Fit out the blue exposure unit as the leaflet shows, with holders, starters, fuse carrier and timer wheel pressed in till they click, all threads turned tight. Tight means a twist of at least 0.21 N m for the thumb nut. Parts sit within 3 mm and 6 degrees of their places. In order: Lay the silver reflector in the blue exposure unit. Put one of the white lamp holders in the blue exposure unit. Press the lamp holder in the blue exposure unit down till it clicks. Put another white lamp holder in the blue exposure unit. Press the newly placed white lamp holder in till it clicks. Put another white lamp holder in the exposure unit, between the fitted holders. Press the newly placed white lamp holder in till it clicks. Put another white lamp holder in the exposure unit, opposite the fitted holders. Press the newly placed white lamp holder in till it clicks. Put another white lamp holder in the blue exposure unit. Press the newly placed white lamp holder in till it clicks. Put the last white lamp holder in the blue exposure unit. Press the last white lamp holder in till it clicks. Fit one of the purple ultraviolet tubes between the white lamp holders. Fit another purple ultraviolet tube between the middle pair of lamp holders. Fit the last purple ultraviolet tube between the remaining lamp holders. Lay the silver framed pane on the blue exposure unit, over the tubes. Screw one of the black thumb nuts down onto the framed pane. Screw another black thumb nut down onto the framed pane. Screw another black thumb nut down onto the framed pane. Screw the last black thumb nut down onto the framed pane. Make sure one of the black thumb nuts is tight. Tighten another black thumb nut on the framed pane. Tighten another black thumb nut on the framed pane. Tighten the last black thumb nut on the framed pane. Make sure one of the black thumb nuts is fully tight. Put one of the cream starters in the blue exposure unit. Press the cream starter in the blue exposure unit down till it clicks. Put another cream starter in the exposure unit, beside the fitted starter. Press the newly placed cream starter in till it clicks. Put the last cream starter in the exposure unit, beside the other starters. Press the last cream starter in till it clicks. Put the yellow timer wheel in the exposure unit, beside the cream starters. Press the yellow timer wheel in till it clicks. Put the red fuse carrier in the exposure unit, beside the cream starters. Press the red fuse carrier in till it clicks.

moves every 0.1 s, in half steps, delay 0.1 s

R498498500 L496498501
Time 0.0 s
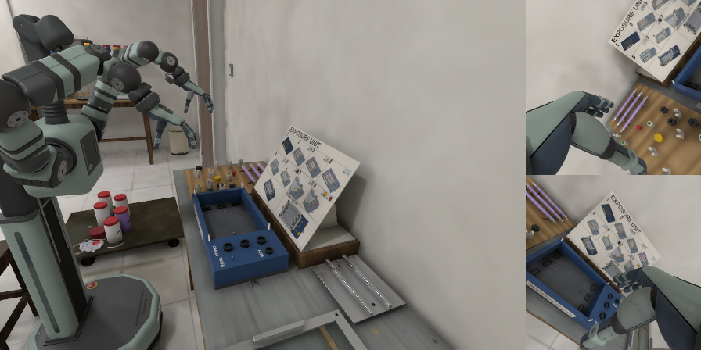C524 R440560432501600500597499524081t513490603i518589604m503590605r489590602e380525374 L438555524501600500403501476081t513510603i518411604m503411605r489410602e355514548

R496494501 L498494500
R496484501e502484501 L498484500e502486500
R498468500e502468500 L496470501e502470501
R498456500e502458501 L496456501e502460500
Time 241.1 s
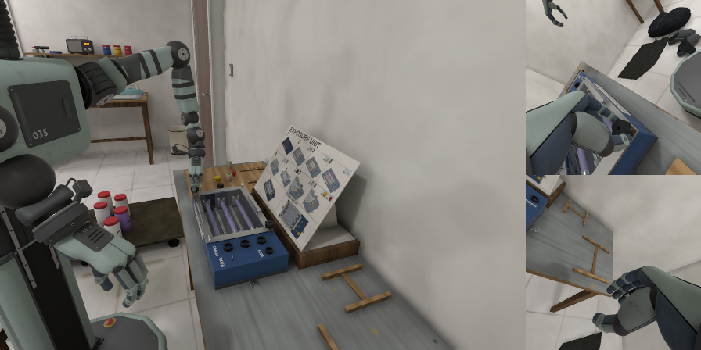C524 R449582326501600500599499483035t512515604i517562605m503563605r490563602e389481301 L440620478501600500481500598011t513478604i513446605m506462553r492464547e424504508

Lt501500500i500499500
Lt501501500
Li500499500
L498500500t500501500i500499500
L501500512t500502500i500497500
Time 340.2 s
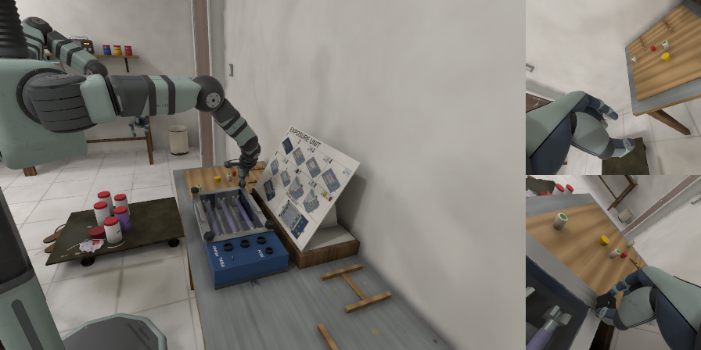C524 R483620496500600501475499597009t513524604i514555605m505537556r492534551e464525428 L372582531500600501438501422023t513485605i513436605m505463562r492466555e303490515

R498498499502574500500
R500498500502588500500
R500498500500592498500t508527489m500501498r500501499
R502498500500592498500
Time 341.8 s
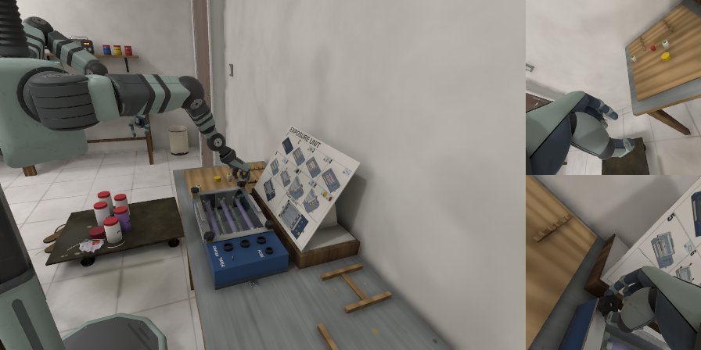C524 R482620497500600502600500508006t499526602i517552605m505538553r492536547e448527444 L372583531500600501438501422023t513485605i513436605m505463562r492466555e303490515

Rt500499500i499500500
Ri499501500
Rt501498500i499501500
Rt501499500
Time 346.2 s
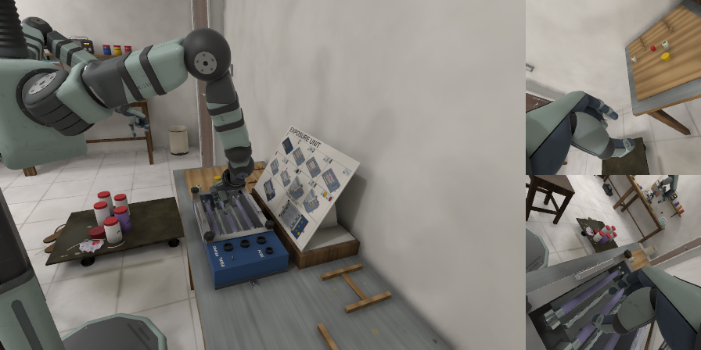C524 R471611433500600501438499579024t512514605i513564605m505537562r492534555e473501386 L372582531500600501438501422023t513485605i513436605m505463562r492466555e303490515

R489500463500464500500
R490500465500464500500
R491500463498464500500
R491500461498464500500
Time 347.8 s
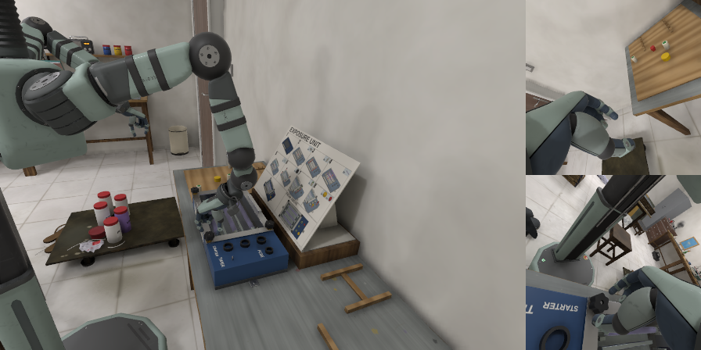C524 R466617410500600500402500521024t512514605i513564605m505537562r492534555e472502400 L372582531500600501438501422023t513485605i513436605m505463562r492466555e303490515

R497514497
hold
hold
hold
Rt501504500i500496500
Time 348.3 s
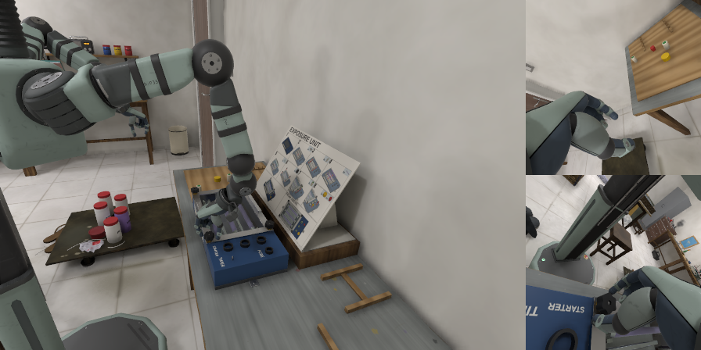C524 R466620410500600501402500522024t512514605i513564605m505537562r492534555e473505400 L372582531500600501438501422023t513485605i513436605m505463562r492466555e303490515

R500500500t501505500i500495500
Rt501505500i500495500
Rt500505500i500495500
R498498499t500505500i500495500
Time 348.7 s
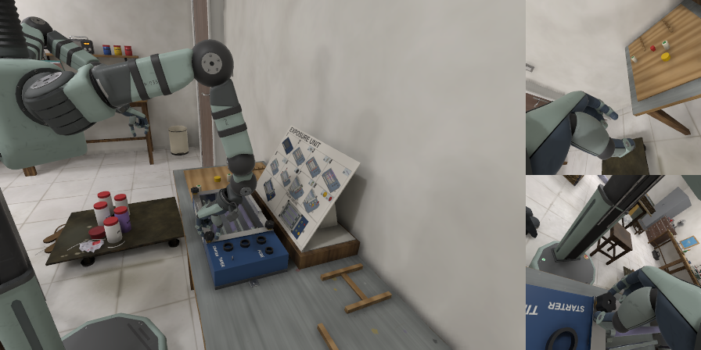C524 R466620410500600501402500522017t513518605i513559605m505537562r492534555e473506400 L372582531500600501438501422023t513485605i513436605m505463562r492466555e303490515

Rt500505500i500494500
Rt500505500i500500499
Rt500501499i500498499
Rt501510497i502487497m500500499r500500499
Rt502520493i504477492m500500497r500500497
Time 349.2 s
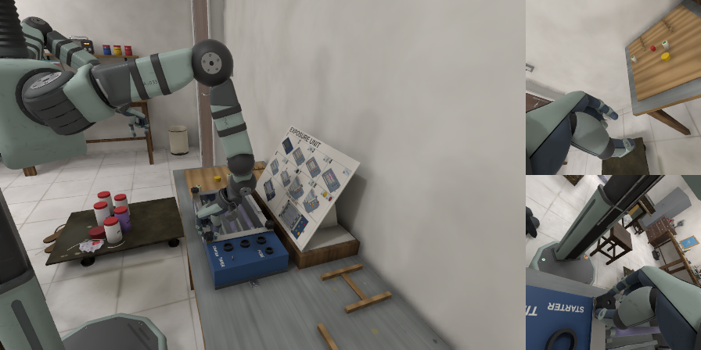C524 R466620410500600501402500522012t513523605i513558605m505537562r492534555e473505400 L372582531500600501438501422023t513485605i513436605m505463562r492466555e303490515

Rt503527489i505470487
Rm500500497
Rm500500497r500500498
Ri504472488r500500498
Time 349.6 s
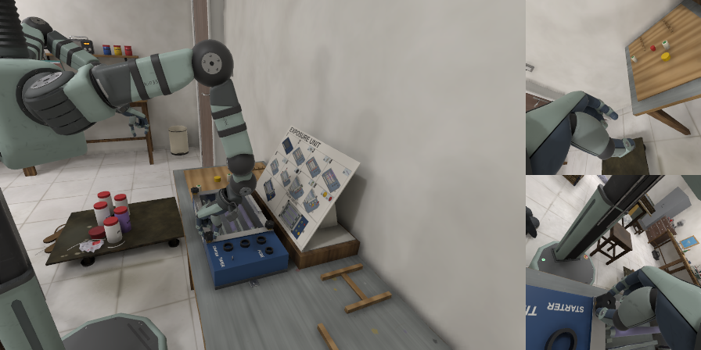C524 R466620410500600500402500522009t513524604i513555605m505537559r492534553e473506400 L372582531500600501438501422023t513485605i513436605m505463562r492466555e303490515

Rm500500497r500500498
hold
Rm500500497r500500498
hold
R500498498500520500500
R500498498500558500500m500501498r500501498
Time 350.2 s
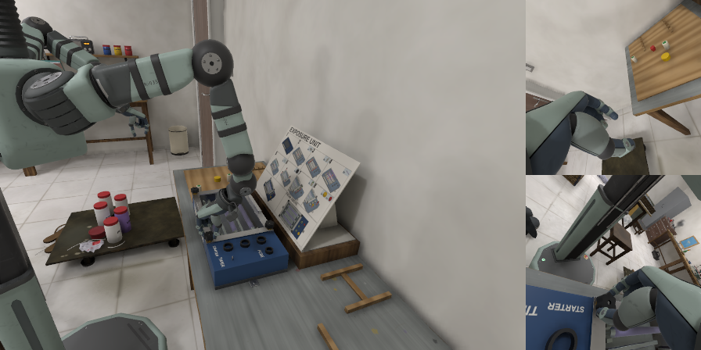C524 R466620410500600500402500522009t513524604i513556605m506537554r492534549e473506400 L372582531500600501438501422023t513485605i513436605m505463562r492466555e303490515

R500498498501584498500e508498393
R500498500501590498500
R500498502502592500500t510525490r500501499
R503498503500594498500t514525490
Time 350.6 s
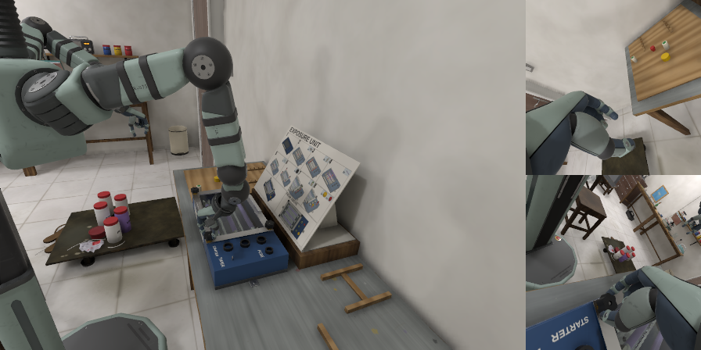C524 R466620409500600500428500569008t505525603i515555606m505538553r492535548e474505380 L372582531500600501437501422023t513485605i513436605m505463562r492466555e303490515

R505498503500594498500
R507498503501594498500t518526490
R508498500501594496500t520526489
R510498500499596496500t522527489
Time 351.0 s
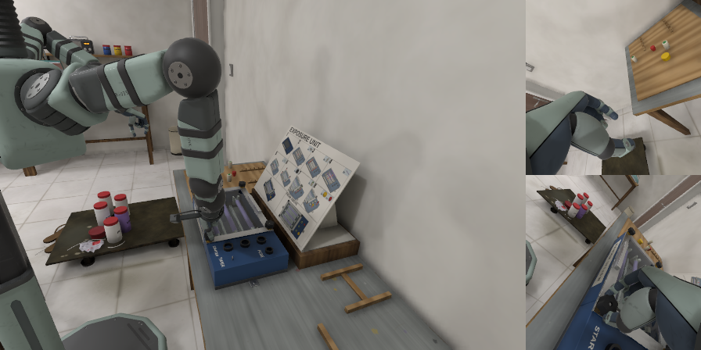C524 R465620410500600501489499599007t500526602i516552605m505538553r492536547e471507364 L372582531500600501438501422023t513485605i513436605m505463562r492466555e303491515

R510498498500574498500t525527489i501476488e492518465
R509496496499536496500
R511496493499512496500
hold
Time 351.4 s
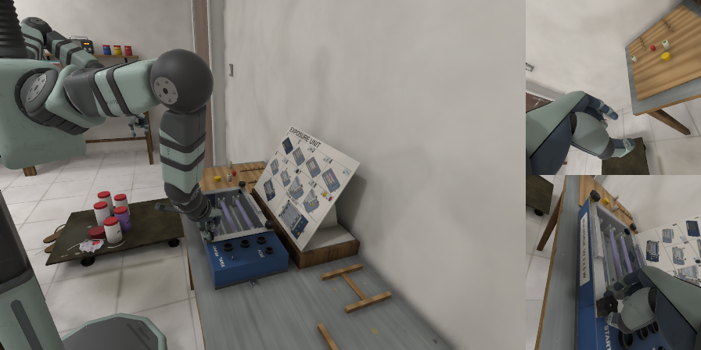C524 R465620410500600501537499593006t498526602i517551605m505538553r492536547e469511357 L372582531500600501438501422023t513485605i513436605m505463562r492466555e303491515

hold
Rt515514497i499486494
Rt499500500i500499500
Rt500499500i500501500
hold
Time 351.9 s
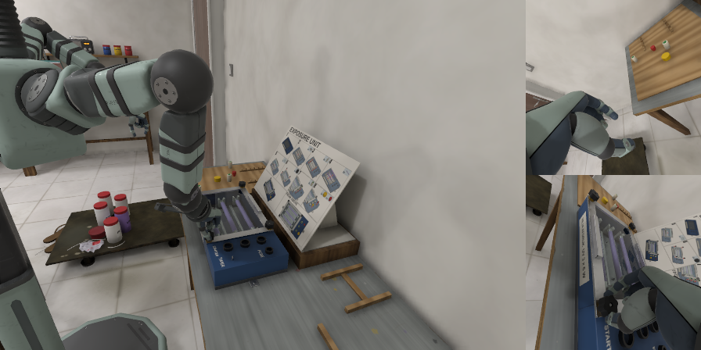C524 R465620410500600502538499592006t497526602i518551605m505538553r492536547e469511356 L372582531500600501438501422023t513485605i513436605m505463562r492466555e303490515

Rt501499500i499501500
R509498494t501498500i499500499
Rt502494500i499504499
Rt508490502i498509500m500499504r500499504
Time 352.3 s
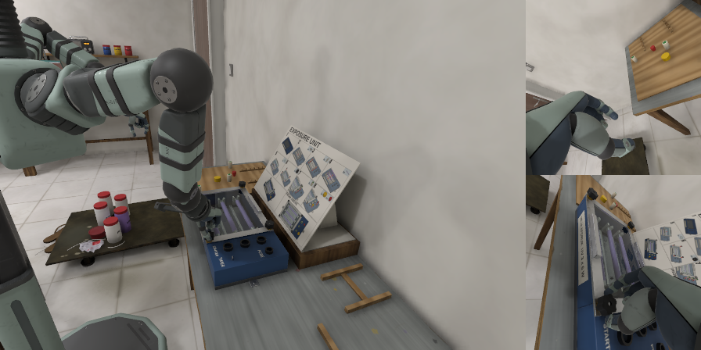C524 R465619410500600501539499592010t497524602i519555606m505538553r492536547e469510357 L372582531500600501438501422023t513485605i513436605m505463562r492466555e303490515

Rt511491502i495512499m500498506
Rt511494502i495509500m500499507r500500505
Rt508498501i496503500m500500505r500499505
R496496501i498498501m500501504
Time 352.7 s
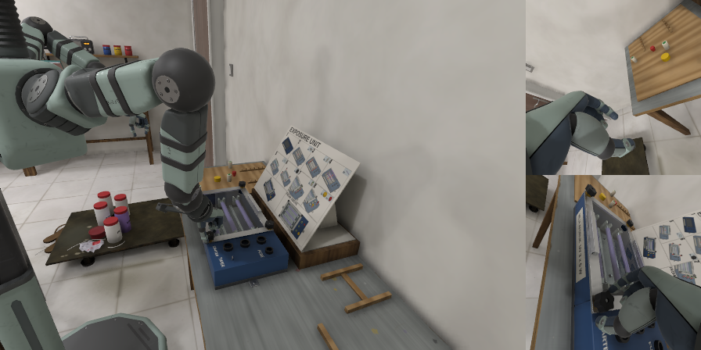C524 R467619409501600501540499592024t509515604i514567605m505536559r492535551e469510357 L373582531500600501437501422023t513485605i513436605m505463562r492466555e303490515

R496482501r500499503
R497468503t502500501i500498500
R491464523500494500500t501500500
R482466547500488500500t501500500
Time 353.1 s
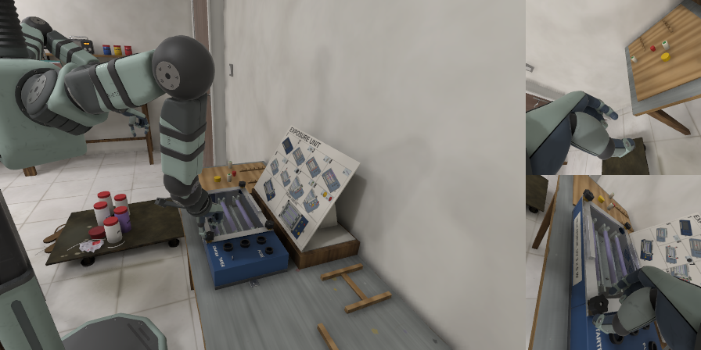C524 R466615410501600501539499592023t512514605i513564606m505537562r492534555e469506359 L372582531500600501438501422023t513485605i513436605m505463562r492466555e303490515

R472476572500482500500
R465488590500478500500
R467496596500476500500
R467500598500474500500
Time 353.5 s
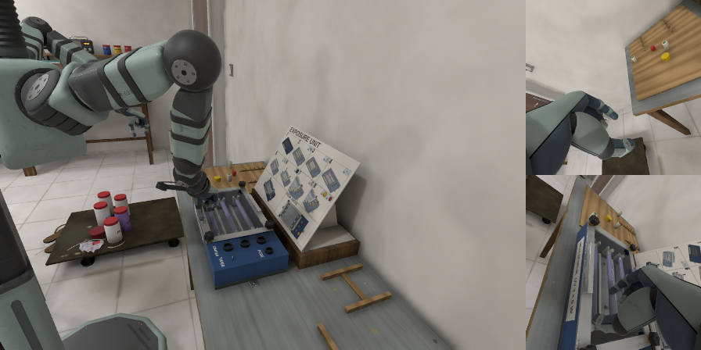C524 R460611428501600501525499597023t512515604i513564605m505537562r492534555e471504367 L372582531500600501438501422023t513485605i513436605m505463562r492466555e303490515

R463500599500474500500
R460500602500474500500
R460500602500474500500
R461500599502474501500
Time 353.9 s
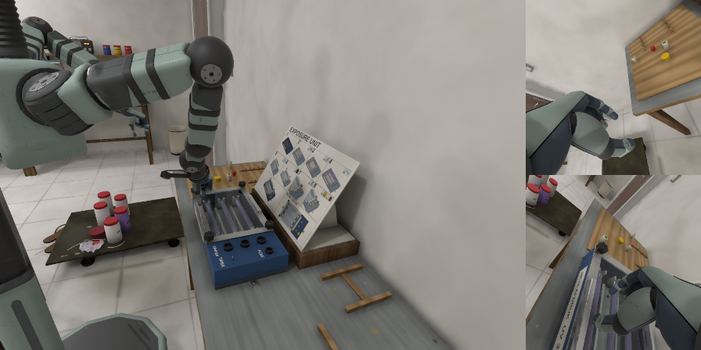C524 R452612450501600500506500600023t512515604i513564605m505537562r492534555e474504390 L372582531500600501438501422023t513485605i513436605m505463562r492466555e303490515

R463500597502474501500
R464502593500476500500
R468508583500478500500
R475510569502482500500
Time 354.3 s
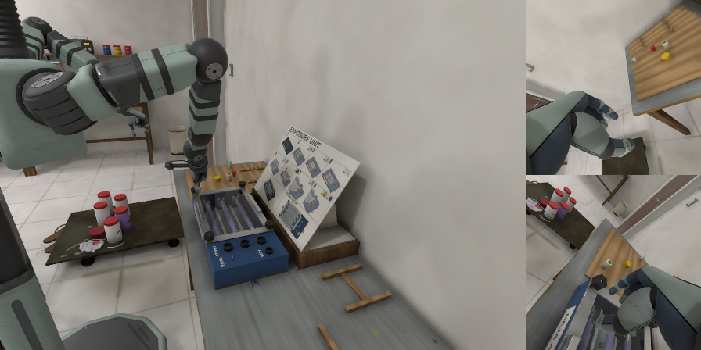C524 R444612472500600500486500599023t512515604i513564605m505537562r492534555e469504412 L372582531500600501438501422023t513485605i513436605m505463562r492466555e303490515

R486508538
hold
hold
hold
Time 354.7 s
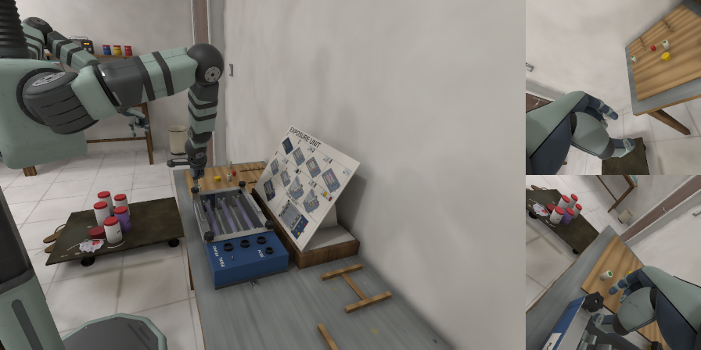C524 R441614479500600501481499598023t512515604i513564605m505537562r492534555e465507420 L372583531500600501438501422023t513485605i513436605m505463562r492466555e303490515

hold
hold
hold
R501500498
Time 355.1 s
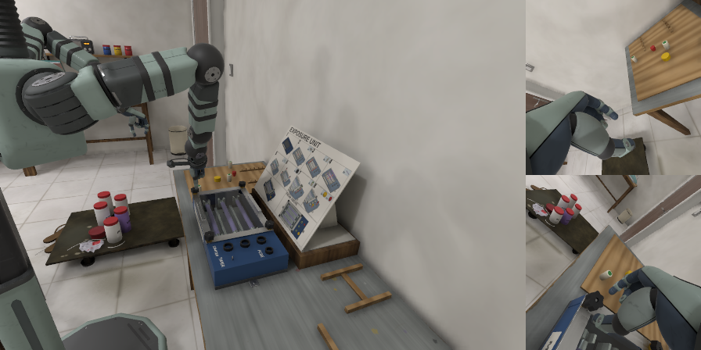C524 R441614479500600501481499598023t512515604i513564605m505537562r492534555e465507420 L372582531500600501438501422023t513485605i513436605m505463562r492466555e303490515

hold
hold
hold
hold
R492508500
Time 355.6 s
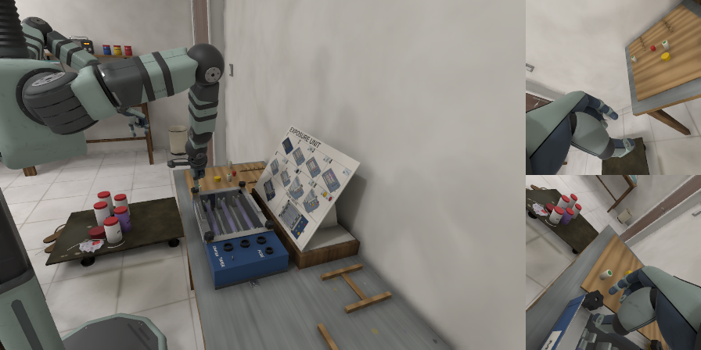C524 R441614479500600501481499598023t512515604i513564605m505537562r492534555e465507420 L372582531500600501438501422023t513485605i513436605m505463562r492466555e303490515

R484520500500502500500
R487524499
R493524497500502500500
hold
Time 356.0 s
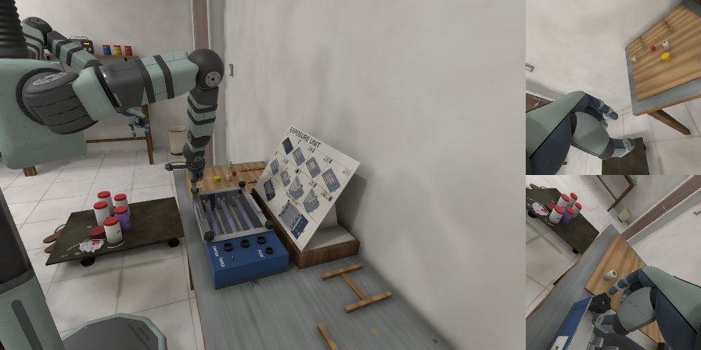C524 R439618479500600501482499598023t512515604i513564605m505537562r492534555e465510422 L372582531500600501438501422023t513485605i513436605m505463562r492466555e303490515

R498504499
hold
R500498498
hold
hold
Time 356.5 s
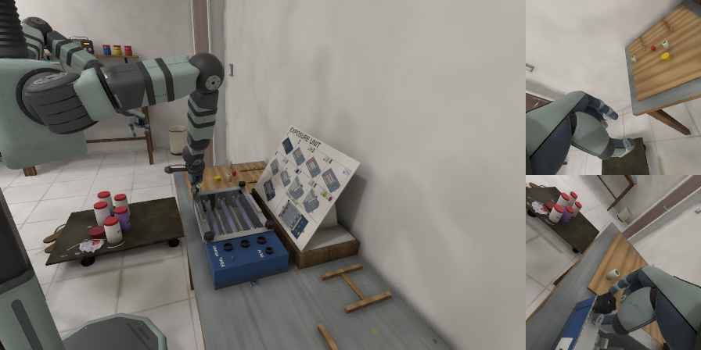C524 R439620479500600501482499598023t512515604i513564605m505537562r492534555e465512423 L372582531500600501438501422023t513485605i513436605m505463562r492466555e303490515

Rt500503500i500496500
Rt500505500i500494500
hold
Rt500504500i500494500
Rt500504500i500494500
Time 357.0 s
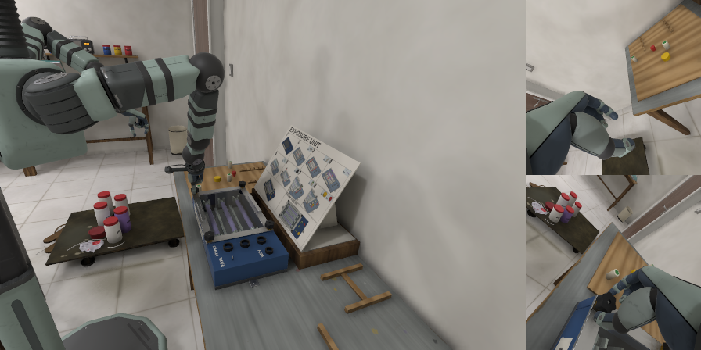C524 R439620479500600501482499598016t513519604i513559606m506537562r492534555e465512423 L372582531500600501438501422023t513485605i513436605m505463562r492466555e303490515

Ri500494500
Rt500504500i500499499
Rt500504500i500500499
Rt500505499i501491498
Rt501515496i503479494m500500498r500500498
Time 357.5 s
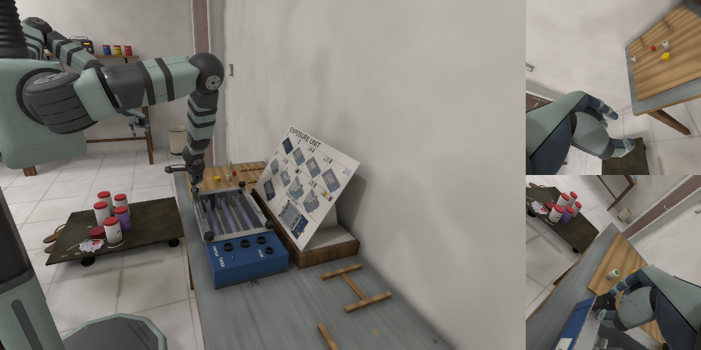C524 R439620479500600501482499598012t513522605i512557605m506537562r492534555e465512423 L372582531500600501438501422023t513485605i513436605m505463562r492466555e303490515

Rt502524491i505470488m500500497
Rt503526489i506470486r500500497
Rt503527489i506470487m500500497
Rr500500498
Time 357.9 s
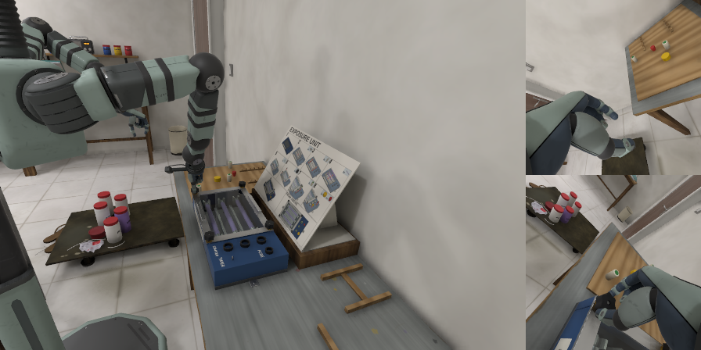C524 R439620479500600501482499598010t513523604i513555605m506537559r492534553e465512423 L372583531500600501438501422023t513485605i513436605m505463562r492466555e303490515

Rm500500497r500500498
Rr500500498
hold
Rt503526489m500500498r500500498
R499500496500522500500
R499500496500562500500
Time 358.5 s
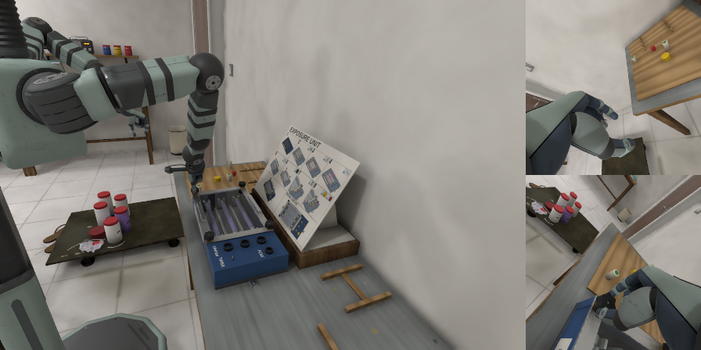C524 R439620479500600501485499599010t513524604i512555606m506537555r492534550e465512423 L372582531500600501438501422023t513485605i513436605m505463562r492466555e303490515

R501500496500582500500m500500498r500501498
R501502496500582500500e475516541
R503502495498578499500t511527489m500501498
R504500493498576499500t516527490i505473487r500501499
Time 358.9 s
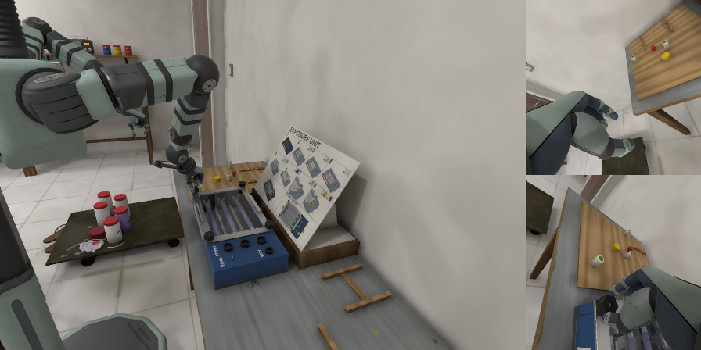C524 R438620480499600501540499591008t502524603i514553606m506537553r492535547e461513429 L372583532501600501438501422023t513485605i513436605m505463562r492466555e303490515

R506500490500576498500t520527490
R506498488500566498500
R505498487497538497500t527527490i503476488r499501500
R505498485497514497500t529527490i503476488
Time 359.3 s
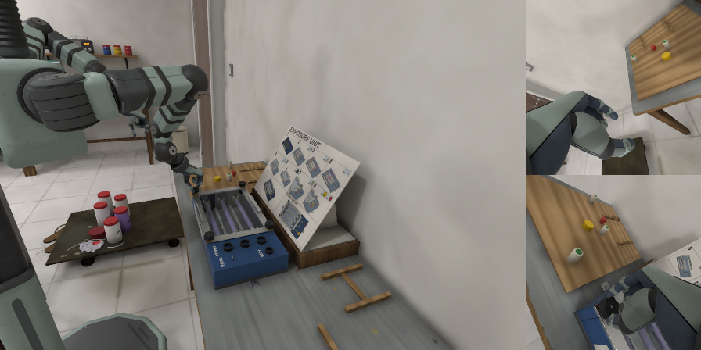C524 R438620481499600503578499563006t495526601i515550605m506538552r492536547e452520440 L372583532500600501438501422023t513485605i513436605m505463562r492466555e303490515

hold
hold
R505496487t516517497i500483493
Rt504503500i500497499
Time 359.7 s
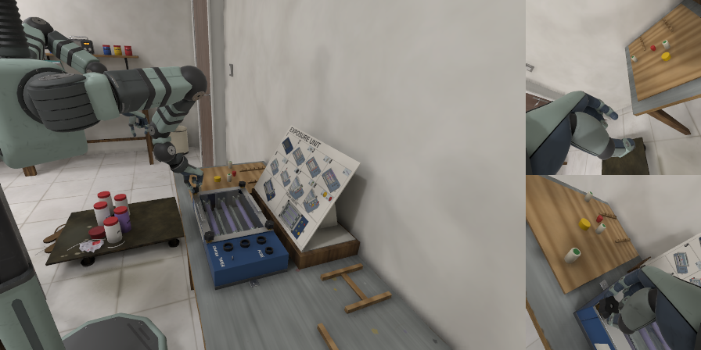C524 R438620481499600503579498562005t495526601i516550605m506538552r491536547e451520442 L372583532500600501437501422023t513485605i513436605m505463562r492466555e303490515

Rt500499500i500501500
hold
R507498488496504499500t501498500i499501500
Rt501498500
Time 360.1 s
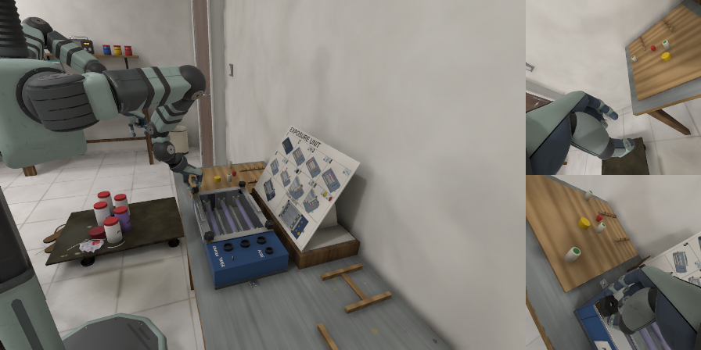C524 R437620480500600502579499561007t495526601i517553606m506538552r491536547e450520442 L372582531501600501438501422023t513485605i513436605m505463562r492466555e303490515

Rt500495500i499503499
Rt508492502i499508499m500499504r500498503
Rt512490503i496513499m500499505r500499504
Rt513492503i495512499r501499504
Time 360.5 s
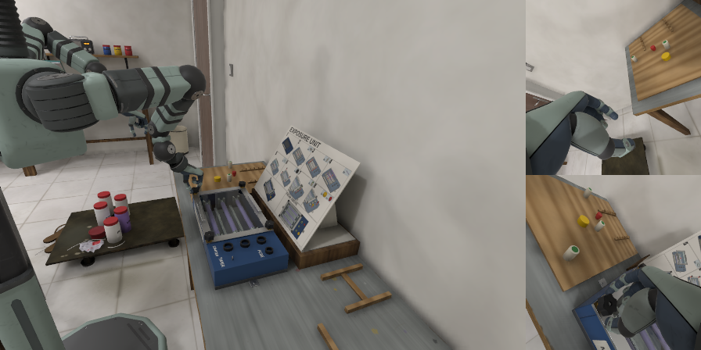C524 R439620479500600501580500560016t498520602i517559605m506537554r491535548e450520442 L372583532500600501437501422023t513485605i513436605m505463562r492466555e303490515

Rt510496502i496505500m500500505r501499505
R496496501t506499501i498500500m499500505
R496482501t504500501r500499504
R498470500t502500500m500500503
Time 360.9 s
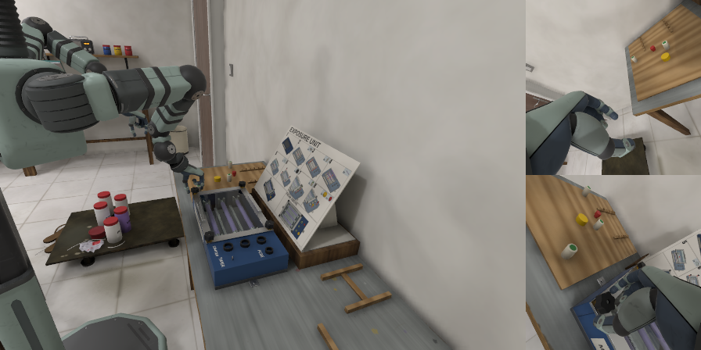C524 R439619479500600501580500560025t511514604i512566605m505537560r492534554e450520442 L372582531500600501438501422023t513485605i513436605m505463562r492466555e303490515

R499472515
R497482533t501500500
R494502555
R493522569500502500500
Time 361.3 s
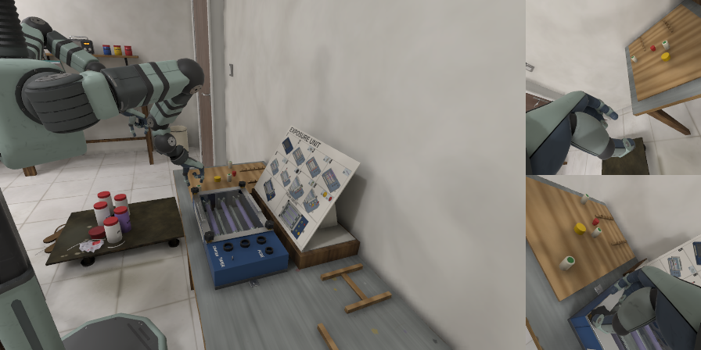C524 R438614485500600501580500560024t512514604i512565605m506537562r492534555e449516442 L372582531500600501438501422023t513485605i513436605m505463562r492466555e303490515

R490532574
R490536572
R493538559
R495534542502502500500
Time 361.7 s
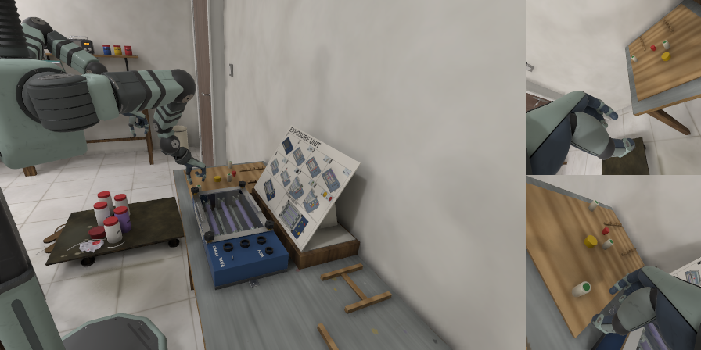C524 R436622501500600500581500559024t512514605i512565605m506537562r492534555e441523449 L372583532500600501438501422023t513485605i513436605m505463562r492466555e303490515

R497520521
hold
R501500498
hold
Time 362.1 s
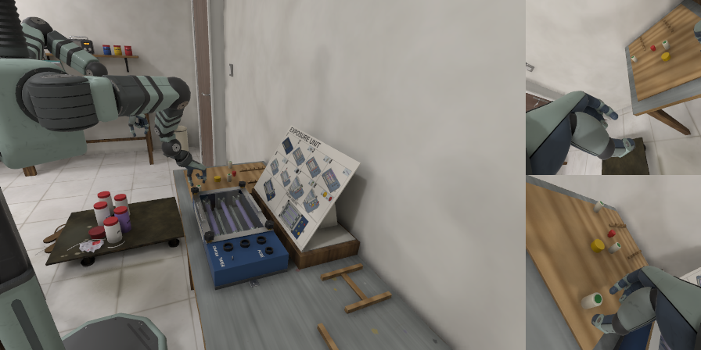C524 R435626506500600501581500558024t512514605i512565605m506537562r492534555e436529451 L372582531500600501438501422023t513485605i513436605m505463562r492466555e303490515

R501500498t500502500i500499501
R499510506
R499520513t501506499i501495500m500500499r500500499
R498524509t500501500i500498500m499500500r500500501
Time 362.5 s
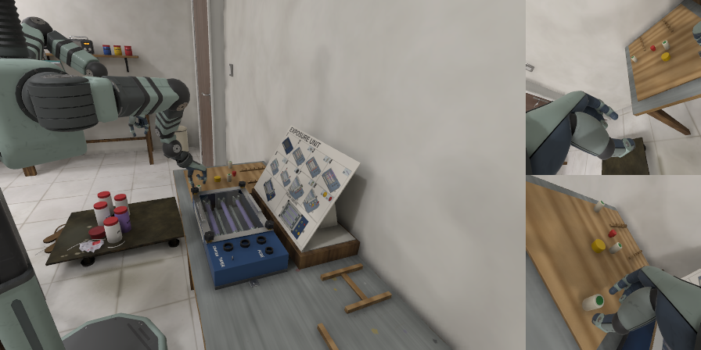C524 R435628507500600501581500558023t513515605i512565606m506537562r492534555e436530451 L372582531500600501438501422023t513485605i513436605m505463562r492466555e303490515

R499524502t500502499i500496499r500500501
R501514498t500499500i500499500r500500501
R501504496
hold
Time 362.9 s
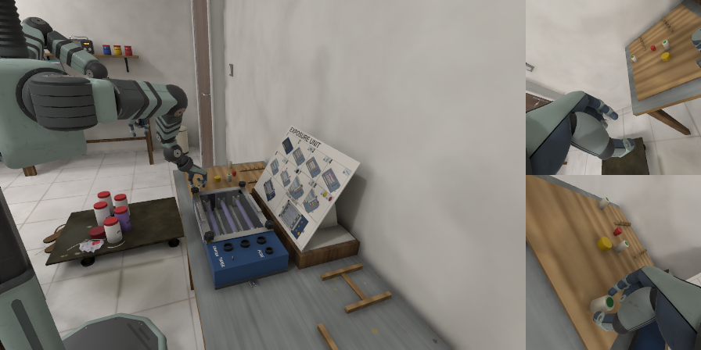C524 R435632508500600501581500558019t513517604i513561605m505537562r492534556e434534452 L372583531500600501438501422023t513485605i513436605m505463562r492466555e303490515

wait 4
R499498496
hold
hold
hold
Rt500503500i500496500
R500500498t500504500i500495500
Ri500495500m501500500
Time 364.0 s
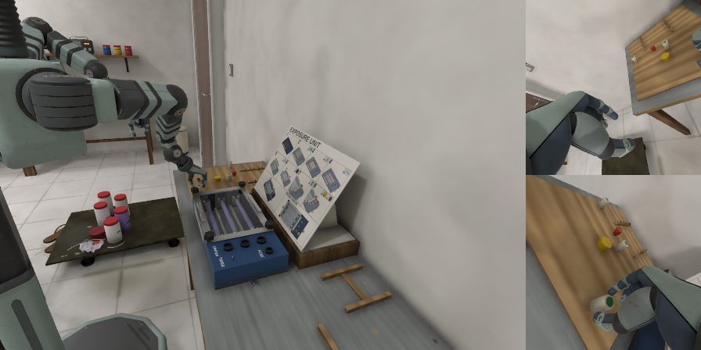C524 R435632508500600501581500558019t513517604i513561605m505537562r492534556e434534452 L372582531500600501438501422023t513485605i513436605m505463562r492466555e303490515

Rt500504500i500495500
Rt500503500i500495500
Rt500503500i500495500
Rt499503500i500494500
